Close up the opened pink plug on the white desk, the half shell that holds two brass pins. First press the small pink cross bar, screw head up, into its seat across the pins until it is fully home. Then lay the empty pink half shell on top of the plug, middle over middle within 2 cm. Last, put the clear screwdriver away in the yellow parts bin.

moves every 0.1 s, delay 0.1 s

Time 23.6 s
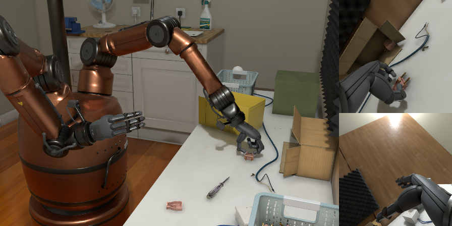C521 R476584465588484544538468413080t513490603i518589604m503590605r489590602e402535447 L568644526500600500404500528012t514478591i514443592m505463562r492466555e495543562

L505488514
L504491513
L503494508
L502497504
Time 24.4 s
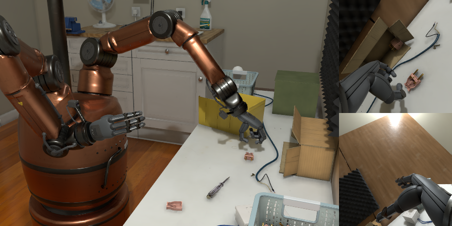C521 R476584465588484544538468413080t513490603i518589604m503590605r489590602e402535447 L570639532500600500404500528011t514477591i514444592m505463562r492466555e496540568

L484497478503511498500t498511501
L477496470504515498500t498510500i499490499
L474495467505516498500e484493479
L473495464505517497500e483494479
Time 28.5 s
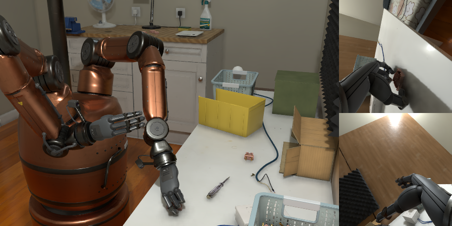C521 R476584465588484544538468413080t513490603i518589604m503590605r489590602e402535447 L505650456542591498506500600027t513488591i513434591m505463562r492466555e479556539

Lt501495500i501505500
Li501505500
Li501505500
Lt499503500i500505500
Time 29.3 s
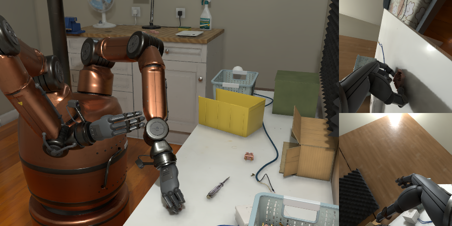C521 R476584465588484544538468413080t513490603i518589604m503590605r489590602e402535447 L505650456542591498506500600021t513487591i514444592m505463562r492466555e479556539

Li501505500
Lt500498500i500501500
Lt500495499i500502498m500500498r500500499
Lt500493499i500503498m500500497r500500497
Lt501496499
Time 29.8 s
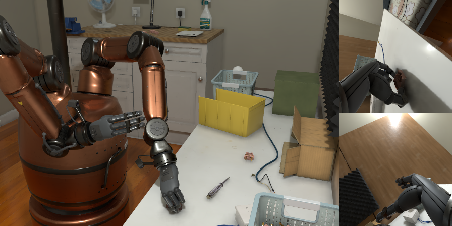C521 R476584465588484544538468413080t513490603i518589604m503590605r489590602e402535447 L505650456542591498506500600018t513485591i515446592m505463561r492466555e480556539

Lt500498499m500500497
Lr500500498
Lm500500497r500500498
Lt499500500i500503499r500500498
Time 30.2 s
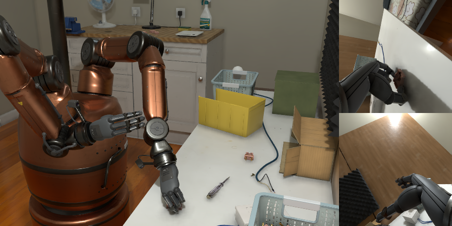C521 R476584465588484544538468413080t513490603i518589604m503590605r489590602e402535447 L505650456542591498506500600018t514484591i514445592m505463557r492466551e480556539

L499492501r500499499
L499482502
L506479510500496501500t500500499i501504499
L515484521500491502500
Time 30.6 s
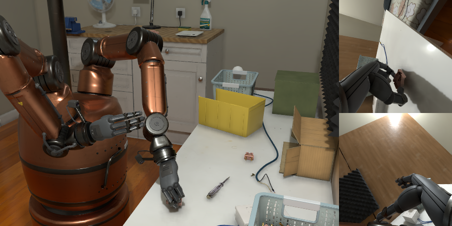C521 R476584465588484544538468413080t513490603i518589604m503590605r489590602e402535447 L506645458542591499503500600018t513485591i514445592m505463556r492466550e479550540

L523489531500486502500e517486521
L529491537499483502500
L531492540499482502500
L531493540500482503500
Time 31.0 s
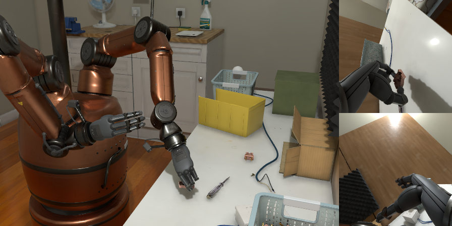C521 R476584465588484544538468413080t513490603i518589604m503590605r489590602e402535447 L517641473538592507480501598019t513486590i515446592m505463556r492466550e487544550

L531494540500482503500
L532496541499482502500
L532498541499482502500e513495523
L532498541499482502500e513496523
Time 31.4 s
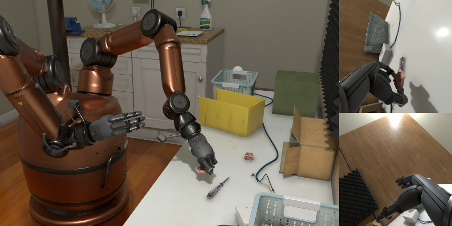C521 R476584465588484544538468413080t513490603i518589604m503590605r489590602e402535447 L531639490532594516455500589019t513486590i515446592m505463556r492466550e492540559

L532498541499482502500
L531499541498482502500
L531500540498482502500
L532500541499481502500
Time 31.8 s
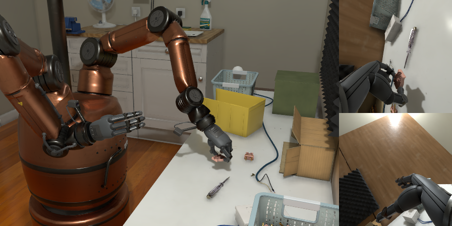C521 R476584465588484544538468413080t513490603i518589604m503590605r489590602e402535447 L545639508523595521433501574019t513486590i515446592m505463556r492466550e496539568

L532499541499481502500
L532499541498482501500e509503519
L532499541498482501500
L532499541498482501500
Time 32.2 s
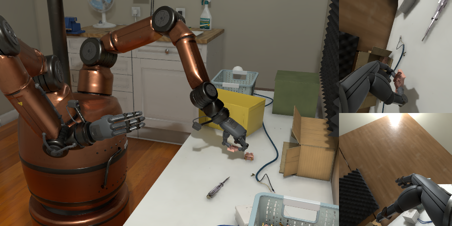C521 R476584465588484544538468413080t513490603i518589604m503590605r489590602e402535447 L558639526515596524415500552019t513486590i515446592m505463556r492466550e500540575

L530498539498483501500
L528499537498484501500
L523499530498487500500
L516499521499491500500
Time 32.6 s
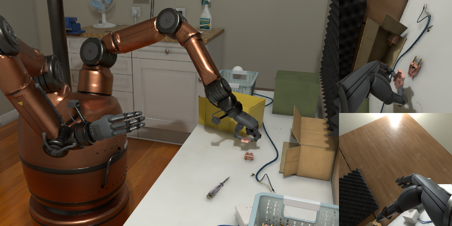C521 R476584465588484544538468413080t513490603i518589604m503590605r489590602e402535447 L570638541508597523405500531019t513486590i515446592m505463556r492466550e502542581

L509499512500495500500
L504500504500498500500
L501500501
hold
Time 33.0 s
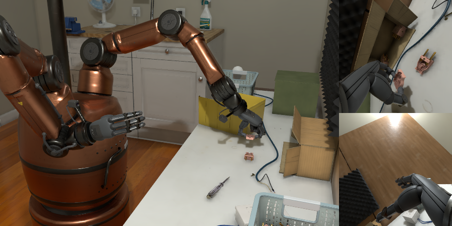C521 R476584465588484544538468413080t513490603i518589604m503590605r489590602e402535447 L573638544507597523404500527019t513486590i515446592m505463556r492466550e503543582

hold
L498503491500499500500
L496508481500498500500
L494511475500497500500
L494510475500497500500
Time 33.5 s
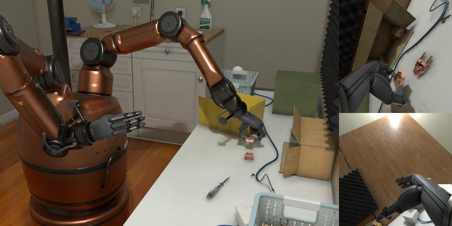C521 R476584465588484544538468413080t513490603i518589604m503590605r489590602e402535447 L572641539506597524403500525019t513486590i515446592m505463556r492466550e503546577

L496510481500497500500
L498509488
L499509494
L499508498
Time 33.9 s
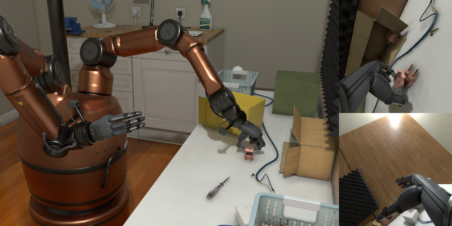C521 R476584465588484544538468413080t513490603i518589604m503590605r489590602e402535447 L570645532505597524402500521019t513486590i515446592m505463556r492466550e503551572

L500507500
L500505500
hold
hold
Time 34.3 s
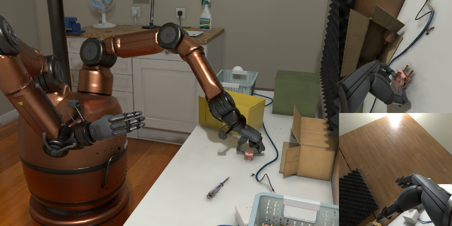C521 R476584465588484544538468413080t513490603i518589604m503590605r489590602e402535447 L570648531505597524402500522019t513486590i515446592m505463556r492466550e503553571

Lt500499500i500502499m500500501
Li500501500
Lt500501500i500499500m500500499
Lt499503500i500497500m500500499
Lt498505501i499495500
Lt499507503i498488500m500500503r500500502
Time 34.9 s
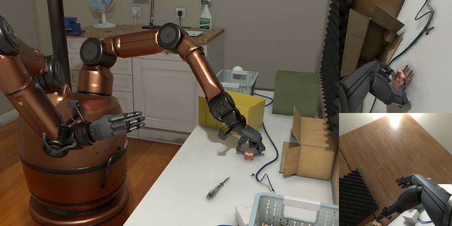C521 R476584465588484544538468413080t513490603i518589604m503590605r489590602e402535447 L570648531505597524402500522023t512488591i515443592m505463556r492466550e503553571

Lt501503500i499490499m500500505r500501504
Lt501497499m500500505r500501504
Lt501496498i500499500r500500503
Lm500500502
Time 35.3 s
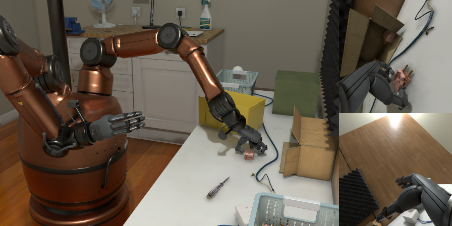C521 R476584465588484544538468413080t513490603i518589604m503590605r489590602e402535447 L570648531505597524402500522028t513489591i513433591m505464561r492466554e503553571

Lr500500501
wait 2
L500492500
L500485500
L499480500
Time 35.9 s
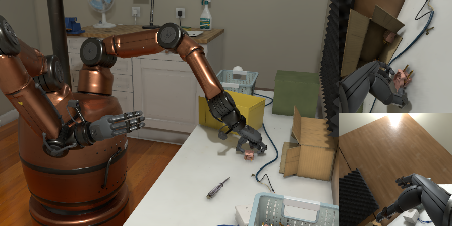C521 R476584465588484544538468413080t513490603i518589604m503590605r489590602e402535447 L570646531505597524402500522027t513488590i513434592m505464562r492466555e503551572

L498478498499500500500
L492480488495502501500
L485485478492505502500
L478492470489507503500
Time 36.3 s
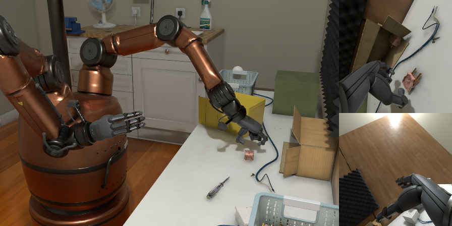C521 R476584465588484544538468413080t513490603i518589604m503590605r489590602e402535447 L568638528505598519403500524027t513488590i513434592m505464562r492466555e501544574

L474498465486508504500
L473501463485509505500
L473501463486509506500
L474501463486509506500
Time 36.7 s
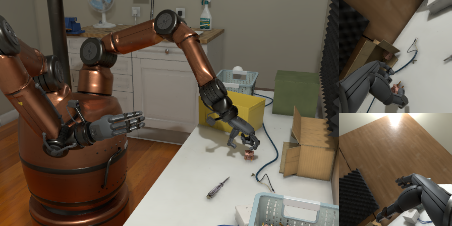C521 R476584465588484544538468413080t513490603i518589604m503590605r489590602e402535447 L556637512500600499406500535027t513488590i513434592m505464562r492466555e500543574

L474501463486508506500
L474502462486508507500
L474502462486509507500
L476503465487508507500
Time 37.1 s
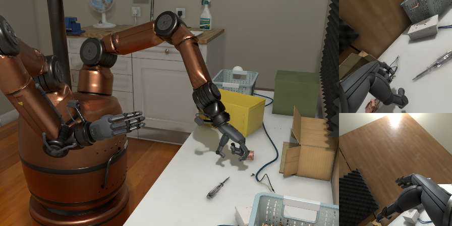C521 R476584465588484544538468413080t513490603i518589604m503590605r489590602e402535447 L545637495488597480412499547027t513488590i513434592m505464562r492466555e501546572

L478504468488507506500
L483504475491506505500e504516497
L489502483494504504500
L494500491496502502500
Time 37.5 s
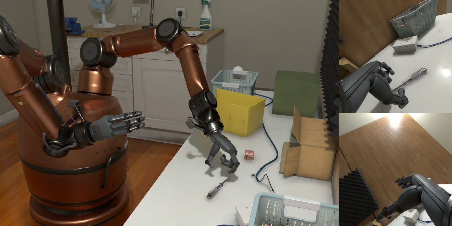C521 R476584465588484544538468413080t513490603i518589604m503590605r489590602e402535447 L536639482478592467417500555027t513488590i513434592m505464562r492466555e502552570

L497500496
hold
hold
hold
L499506493t500495500i500505500
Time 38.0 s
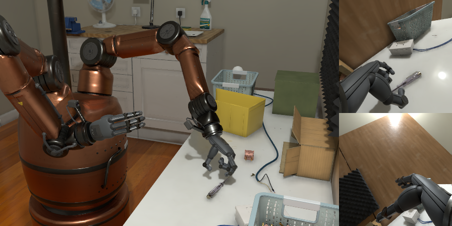C521 R476584465588484544538468413080t513490603i518589604m503590605r489590602e402535447 L535639481476591465417500556027t513488590i513434592m505464562r492466555e502553571

L498513486
L497516485
L498515488t500501500i500502499
L499513493t500496499i501506498m500500498r500500499
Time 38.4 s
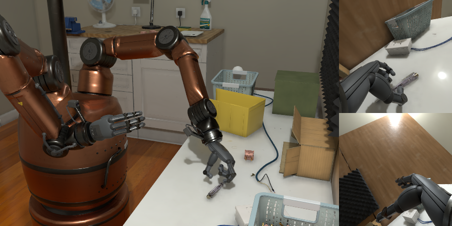C521 R476584465588484544538468413080t513490603i518589604m503590605r489590602e402535447 L534644476476591465417500556020t513484590i514438592m505464562r492466555e501559565

L500513496t500502500i500501500m500500501r500500501
L500512498t501497499i501504499m500500499r500500499
L500510499t501500501i500497501m500500501r500500501
L500506500
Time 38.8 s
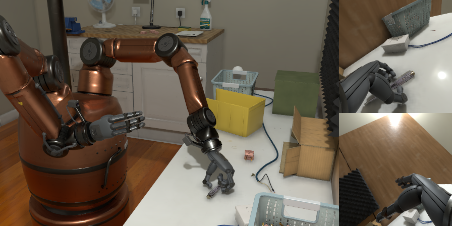C521 R476584465588484544538468413080t513490603i518589604m503590605r489590602e402535447 L533650474476591465417500556017t514483590i514442591m505464562r492466555e501563563

Li499496501
Lt500501500m500500502
hold
Lt500495500i500505500
hold
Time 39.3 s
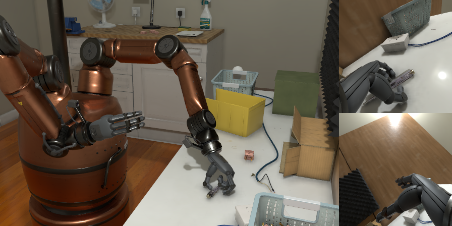C521 R476584465588484544538468413080t513490603i518589604m503590605r489590602e402535447 L533650474477591465417500556019t514483591i514438592m505464561r492466555e501563563

Li500505500
Li500505500
Li500505500
Lt500503500i501505500
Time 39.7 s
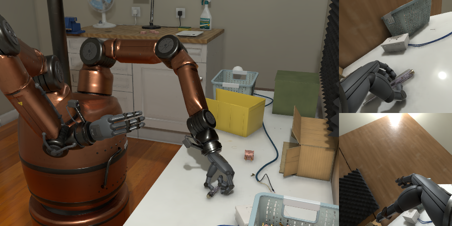C521 R476584465588484544538468413080t513490603i518589604m503590605r489590602e402535447 L533650474477591465417500556011t514478591i514445592m505464561r492466555e501563563

Li501505500
Li501505500
Li501505500
Lt500500499i500502500
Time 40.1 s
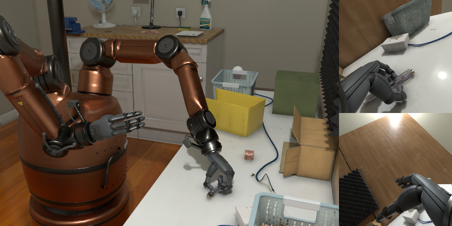C521 R476584465588484544538468413080t513490603i518589604m503590605r489590602e402535447 L533650474477591465417500556011t514481591i516451592m505464561r492466555e501563563

Lt500496498i500503498m500499500r500499500
Lt501492497i501505496m500500498r500499498
Lt501489497i502508495m500500497
Lr500500498
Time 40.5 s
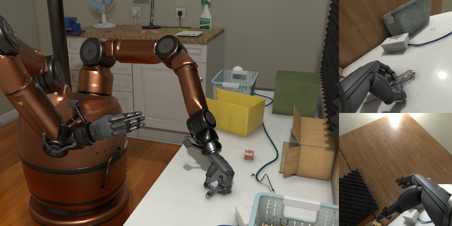C521 R476584465588484544538468413080t513490603i518589604m503590605r489590602e402535447 L533650474477591465417500556007t515477590i516453591m505463560r492465553e501564563

L500501500t501491497i501509496m500500498r500500498
Lt500491496m500500498r500500498
Lm500500498r500500498
Lm500500498r500500498
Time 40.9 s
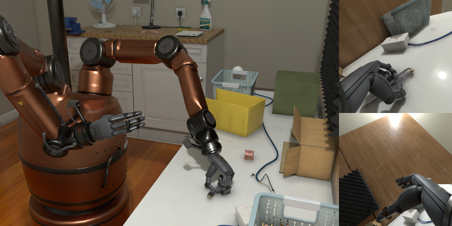C521 R476584465588484544538468413080t513490603i518589604m503590605r489590602e402535447 L533650474477591465417500556005t515476591i518453592m505463558r492465551e501564563

hold
L500499500m500500498r500499498
L500490501
L501479503t500494497i499508496m500500498r500499498
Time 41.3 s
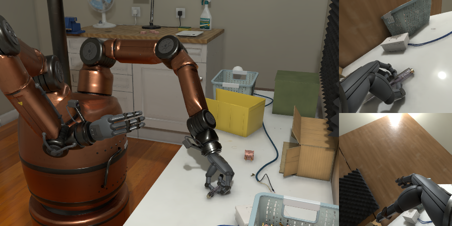C521 R476584465588484544538468413080t513490603i518589604m503590605r489590602e402535447 L533650474476591465417500556005t514475591i518453592m505463555r492465549e501562563

L502473511501496501500t501498498i498505497m500500498
L504472520501491503500
L506469529502488504500t501499499
L507466535503486504500
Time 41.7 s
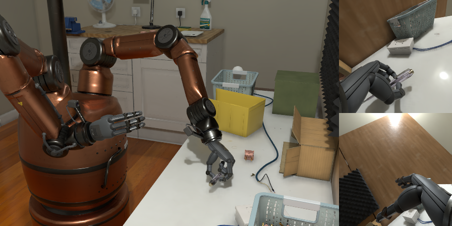C521 R476584465588484544538468413080t513490603i518589604m503590605r489590602e402535447 L535639480477590464413497549005t515475590i515452592m505463553r492464547e501550570

L507465538503485504500t500498499e497464528
L508465538503485504500t500497498i501507496e495467529
L509465539503485504500t500495497i502508496
L508467539503484504500i502509495
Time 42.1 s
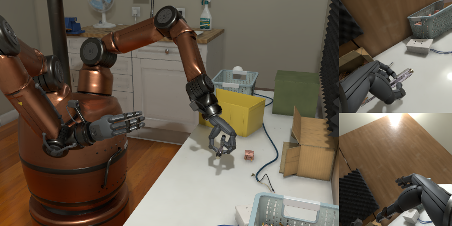C521 R476584465588484544538468413080t513490603i518589604m503590605r489590602e402535447 L539624496480591463404490528005t515475591i515452592m505463553r492464547e499535582

L508471541503484504500t500494497i502510495
L509475543503484504500t500493496i501511494
L510482542502483505500t500495497i500509495
L509488540501483506500t501494497i500509495
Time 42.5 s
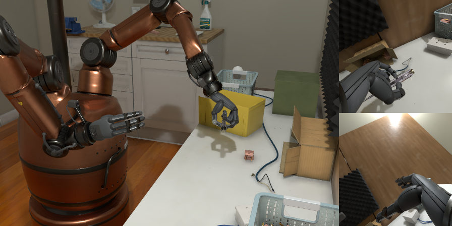C521 R476584465588484544538468413080t513490603i518589604m503590605r489590602e402535447 L543612514484591462401484504004t514475590i518453592m505463553r492464547e495524593

L509493540500483506500t501495497i500508495
L510496541500483505500t501498498i501505497m500499499
L510498542500483505500t500499499
L509500542500483506500
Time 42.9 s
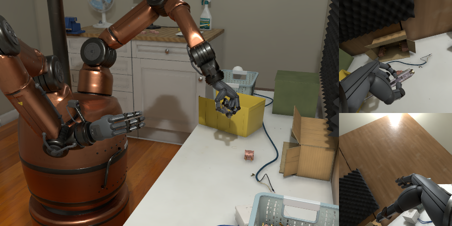C521 R476584465588484544538468413080t513490603i518589604m503590605r489590602e402535447 L548609531487590459405476479005t515475590i516452592m505462553r492464547e492520601

L509500543500483506500m500500501
L510500543500483505500
L510500542500483505500
L510501542500483506500
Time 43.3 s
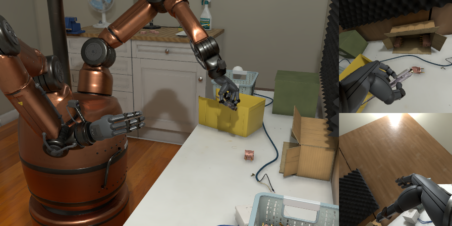C521 R476584465588484544538468413080t513490603i518589604m503590605r489590602e402535447 L552609549490589455416468456006t515475590i515452592m505462553r492464547e490519608

L510501542500483506500
L510501542499482505500
L509502542498482504500
L509502543497483504500
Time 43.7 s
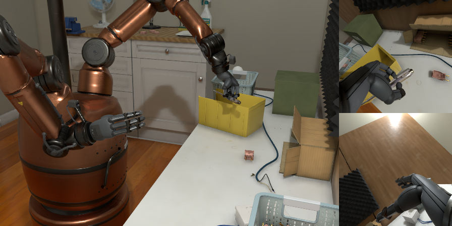C521 R476584465588484544538468413080t513490603i518589604m503590605r489590602e402535447 L557610567495588452434461436006t515475590i515452592m505462553r492464547e489519615

L509502543497483504500
L509503542497483504500
L509503541497483504500
L508503539497484504500
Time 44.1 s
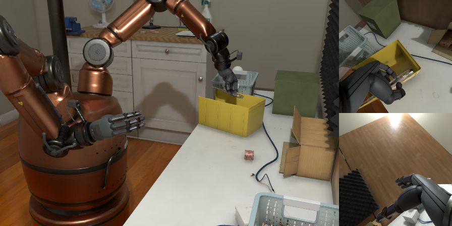C521 R476584465588484544538468413080t513490603i518589604m503590605r489590602e402535447 L561611585503585448454455423006t515475590i515452592m505462553r492464547e488520622

L507502531497487503500
L505501522498491502500
L503500512499495501500
L501500506
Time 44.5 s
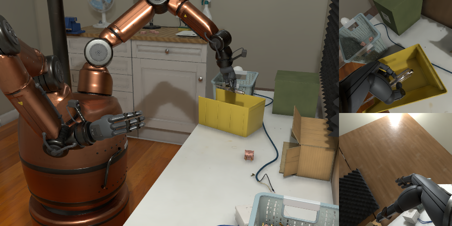C521 R476584465588484544538468413080t513490603i518589604m503590605r489590602e402535447 L564612597508584446470450419006t515475590i515452592m505462553r492464547e489522625

hold
hold
hold
L500508493
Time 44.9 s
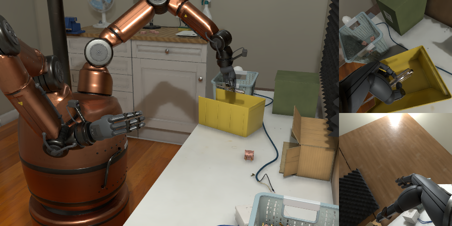C521 R476584465588484544538468413080t513490603i518589604m503590605r489590602e402535447 L565612598509584446470450418006t515475590i515452592m505462553r492464547e489522626

L500518488
L500528490
L500535497
L500539500
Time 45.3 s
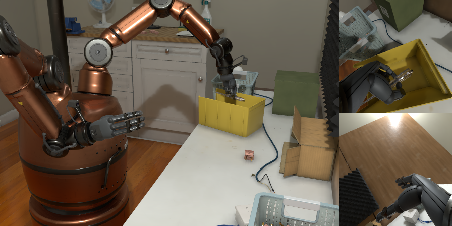C521 R476584465588484544538468413080t513490603i518589604m503590605r489590602e402535447 L565623594508584446471450418006t515475590i515452592m505462553r492464547e493527623

L500539500
L500535500
L500529500
L500523500
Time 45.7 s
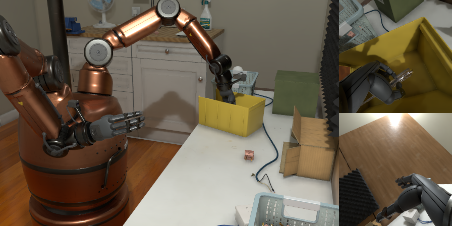C521 R476584465588484544538468413080t513490603i518589604m503590605r489590602e402535447 L565639594508584446471450418006t515475590i515452592m505462553r492464547e499536622

L500518500e507509494
L500514500
L500512500
L500510501
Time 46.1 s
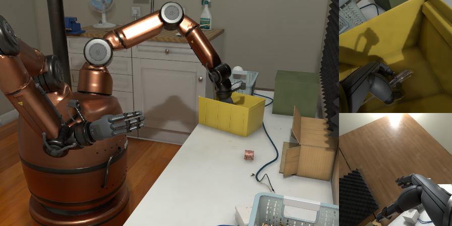C521 R476584465588484544538468413080t513490603i518589604m503590605r489590602e402535447 L565645594509584446471450418006t515475590i515452592m505462553r492464547e501539620

L499508500
L499504500
Lt498498498i501506497
Li501507497
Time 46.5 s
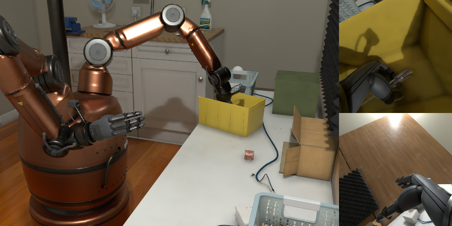C521 R476584465588484544538468413080t513490603i518589604m503590605r489590602e402535447 L564647594509584446470450418006t514475590i516452592m505462553r492464547e502541620

Li501506497
Lt500498499i501505498
L500499500t500499500i500501500
L500498500t501501500i500499500
